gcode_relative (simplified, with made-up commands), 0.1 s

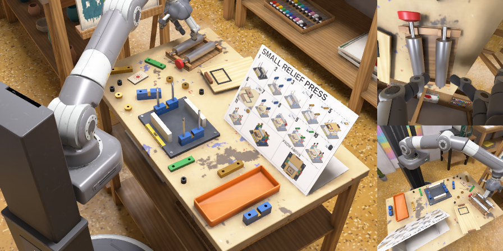R 851 185 84, 24 -17 -96, 19 97 -12, 44, tips 0 -35 176, 30 122 159, 0 32 178, -30 125 157. Base. Camera -557 -835 1305, 57 41 -71, 58 -81 0

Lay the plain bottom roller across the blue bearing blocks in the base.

G91 G1 X-1.3 Y0.2 Z-7.3 A0.0 B0.0 C0.0 S44.5
